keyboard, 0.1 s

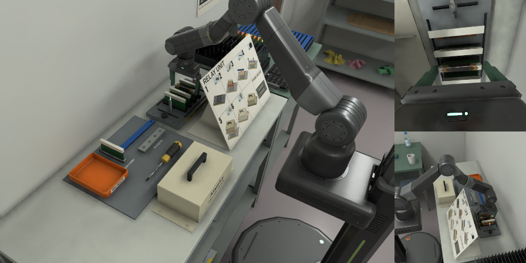R -8 854 1204, 1 100 -1, -86 1 51, 110. Base. Camera 934, 4 68 74, 100 -5 0

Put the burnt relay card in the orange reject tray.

> x1
